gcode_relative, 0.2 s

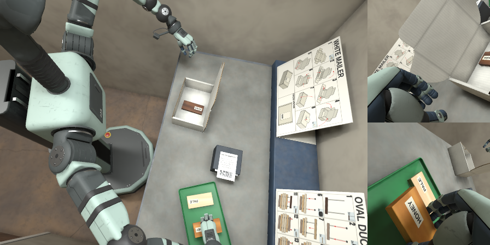R 470 -493 871, 21 1 -98, -5 100 0, 46, tips 13 9 104, 17 68 105, 3 68 105, -11 64 102. L 513 262 986, 23 -21 -95, -68 67 -31, 19, tips 13 -24 105, 18 -55 105, 4 -55 105, -10 -56 102. Base. Camera 347 -388 1744, 11 37 -92, 99 -16 5

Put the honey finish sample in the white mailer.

T1 G91 G1 X-3.0 Y13.6 Z29.9 A0.1 B0.1 C-0.8 S31.1
T2 G91 G1 X0.0 Y0.0 Z0.0 A0.0 B0.0 C0.0 S19.4
